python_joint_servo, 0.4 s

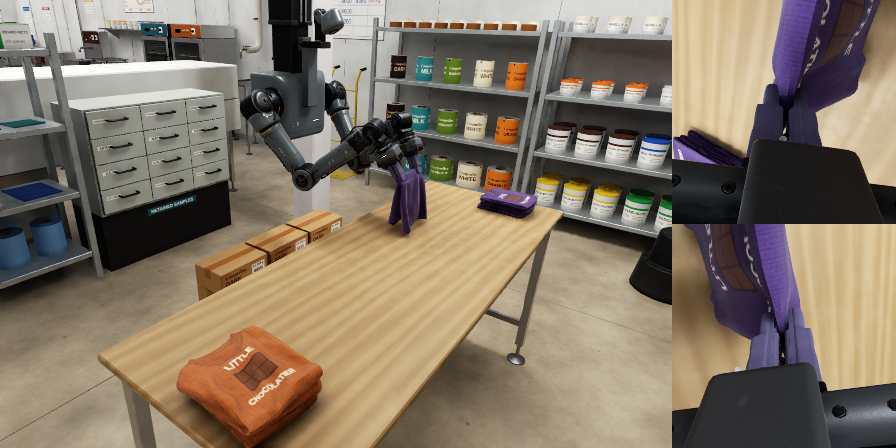R joints 30 -12 -12 102 8 -103 -86, 607 -64 211, 47 24 -85, 87 1 49, 8. L joints 32 -7 -17 101 1 -104 -72, 607 67 209, 49 -12 -87, -87 -1 -49, 8. Torso joints 409. Base. Camera 1396 -1515 730, -55 73 -40, 79 61 2
right.servo_j([0.524, -0.217, -0.209, 1.780, 0.140, -1.790, -1.502])
right.gripper.move(0.008)
left.servo_j([0.556, -0.130, -0.305, 1.768, 0.010, -1.813, -1.265])
left.gripper.move(0.008)
torso.move(0.409)
base.move(0.000, 0.000, 0.000)

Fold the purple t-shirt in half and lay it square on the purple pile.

right.servo_j([0.528, -0.204, -0.229, 1.850, 0.125, -1.723, -1.495])
right.gripper.move(0.007)
left.servo_j([0.573, -0.091, -0.340, 1.838, 0.000, -1.757, -1.234])
left.gripper.move(0.007)
